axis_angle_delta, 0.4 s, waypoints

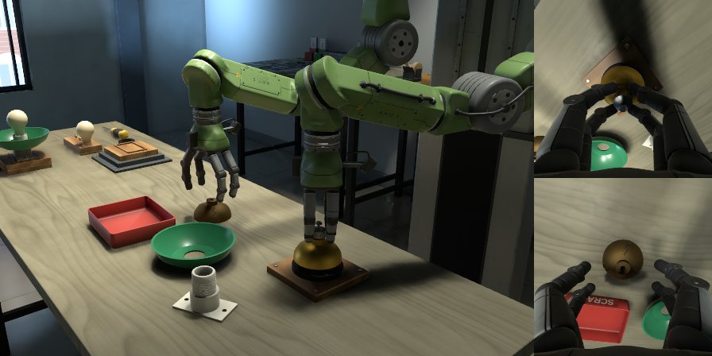R 431 -367 70, 0 0 -100, 0 100 0, 89, tips 19 -53 147, 18 52 147, -18 53 147, -18 -52 147. L 470 -29 87, 0 0 -100, 76 65 0, 14, tips 19 15 146, 18 -15 147, -18 -15 147, -18 15 147. Base. Camera 1129 482 480, -68 -65 -33, -69 72 0

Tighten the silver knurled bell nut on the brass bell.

right position: 0.0 0.0 0.0; gripper: 8.9; thumb: 0.0 0.0 0.0; index: 0.0 0.0 0.0; middle: 0.0 0.0 0.0; ring: 0.0 0.0 0.0
left position: 0.0 -0.1 0.0; rotation: 0.00 0.00 1.00 49.4; gripper: 1.4; index: 0.0 0.0 0.0; middle: 0.0 0.0 0.0; ring: 0.0 0.1 0.0
base: 0.0 0.0 0.0
